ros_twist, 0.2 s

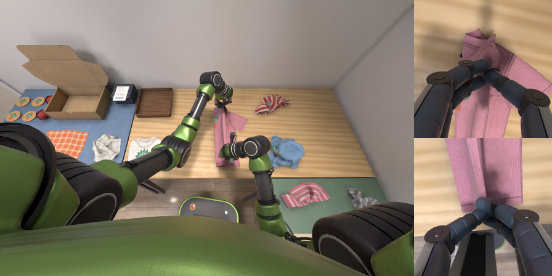R 368 -48 98, 17 4 -98, 12 -99 -2, 0, tips 0 0 143, 12 0 145, -12 5 147. L 680 14 99, 18 4 -98, 21 -98 0, 0, tips 0 9 144, 12 -2 147, -12 -3 146. Base. Head 9 63. Camera 96 10 813, 45 7 -89, 15 -99 0

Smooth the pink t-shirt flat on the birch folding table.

right_twist: {linear: {x: 0.015, y: -0.068, z: -0.008}, angular: {x: 0.06, y: -0.08, z: -0.05}}
right_gripper: {position: 0.000}
right_thumb: {thumb_x: 0.000, thumb_y: 0.000, thumb_z: 0.000}
right_index: {index_x: 0.000, index_y: 0.000, index_z: 0.000}
right_middle: {middle_x: 0.000, middle_y: 0.000, middle_z: 0.000}
left_twist: {linear: {x: 0.014, y: -0.077, z: -0.012}, angular: {x: 0.02, y: -0.12, z: 0.00}}
left_gripper: {position: 0.000}
left_thumb: {thumb_x: 0.000, thumb_y: 0.000, thumb_z: 0.000}
left_index: {index_x: 0.000, index_y: 0.000, index_z: 0.000}
left_middle: {middle_x: 0.000, middle_y: 0.000, middle_z: 0.000}
cmd_vel: {linear: {x: 0.000, y: 0.000}, angular: {z: 0.00}}
head: {pan: 0.00, tilt: 0.00}
